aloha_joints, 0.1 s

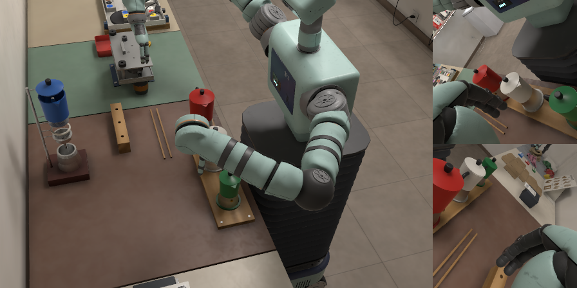R joints 117 86 -122 90 -48 76 75, 468 -327 257, 0 0 -100, 8 100 0, 34, tips 13 16 105, 17 62 105, 3 63 106. L joints 76 78 -51 101 -81 109 76, 408 234 303, 0 0 -100, 42 91 0, 78, tips 12 6 105, 18 -84 105, 3 -85 105. Torso joints 271. Base. Camera 643 1024 1177, -23 -67 -70, -96 28 4
[1.332, 1.359, -0.898, 1.764, -1.420, 1.897, 1.320, 0.96, 0.012, 0.006, 0.105, 0.018, -0.084, 0.105, 0.003, -0.085, 0.105, 2.047, 1.494, -2.130, 1.573, -0.833, 1.323, 1.310, 0.42, 0.013, 0.016, 0.105, 0.017, 0.062, 0.105, 0.003, 0.063, 0.106, 0.271, 0.000, 0.000, 0.000]

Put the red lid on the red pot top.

[1.332, 1.358, -0.897, 1.767, -1.421, 1.894, 1.325, 0.97, 0.012, 0.006, 0.105, 0.018, -0.083, 0.106, 0.003, -0.085, 0.105, 2.047, 1.495, -2.130, 1.573, -0.833, 1.323, 1.310, 0.42, 0.013, 0.016, 0.105, 0.017, 0.063, 0.105, 0.003, 0.063, 0.106, 0.271, 0.000, 0.000, 0.000]
